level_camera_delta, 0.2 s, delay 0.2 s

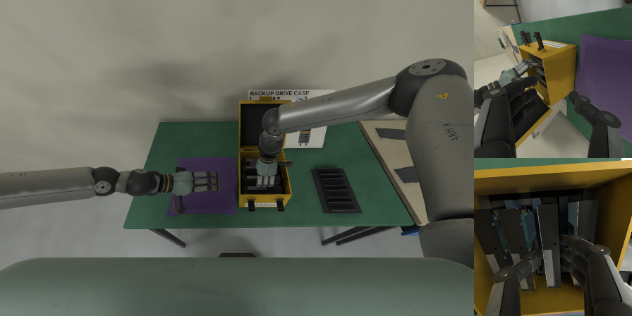R 110 645 343, 1 100 -4, 1 -4 -100, 23, tips 0 -24 145, 23 18 146, 0 18 146, -23 17 146. L -93 570 278, 78 57 25, -62 77 17, 51, tips 0 35 145, 23 -34 146, 0 -34 147, -23 -34 146. Base. Head 0 55. Camera 1555, 0 82 57, 100 0 0

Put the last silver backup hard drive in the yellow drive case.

R500483497501500500511t500497499i500508500m500508500r500508500 L456526525523531538493t500496500i500504500m500504500r500504500 B500500500
